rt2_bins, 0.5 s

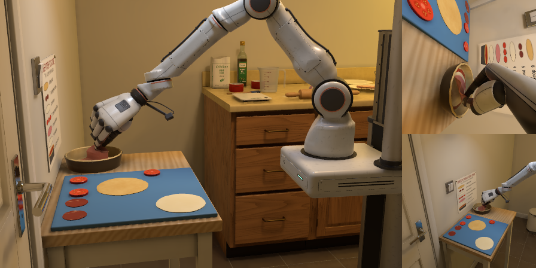R 780 -180 62, 51 -40 -76, 62 79 0, 0, tips 22 55 176, 23 75 177, 9 64 89, -14 61 79, -31 60 72. Base. Camera 630 1332 451, -12 -97 -23, -99 13 -1

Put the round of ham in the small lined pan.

0 117 119 112 142 119 128 255 128 128 128 128 128 128 128 128 128 128 128 128 128 128 128 128 128 128
